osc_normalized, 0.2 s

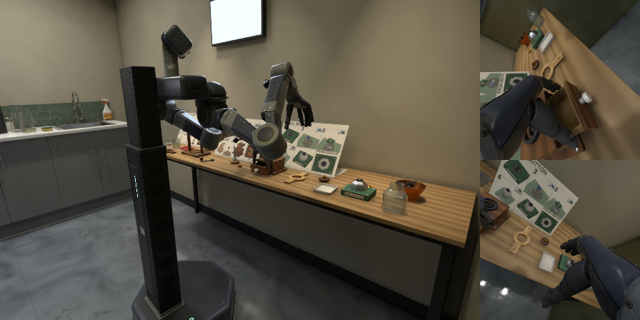R 382 -385 318, 0 0 -100, 100 0 0, 96, tips 15 -12 123, 21 106 124, 4 106 125, -13 107 122, -28 104 102. L 506 -72 56, 20 1 -98, -8 100 -1, 96, tips 15 12 123, 24 -103 125, 7 -106 125, -10 -40 63, -22 -39 56. Base. Camera -517 -1046 473, 64 72 -27, 75 -67 -3

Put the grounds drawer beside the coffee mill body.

[0.000, 0.000, 0.000, 0.000, 0.000, 0.000, -1.00, 0.000, 0.000, 0.000, 0.000, 0.000, 0.000, 0.000, 0.000, 0.000, 0.000, 0.000, 0.000, 0.000, 0.000, 0.000, -0.050, 0.032, 0.096, 0.006, -0.017, 0.001, -1.00, 0.000, 0.000, 0.000, 0.000, 0.000, 0.000, 0.000, 0.000, 0.000, 0.000, 0.000, 0.000, 0.000, 0.000, 0.000, 0.000, 0.000, 0.000]
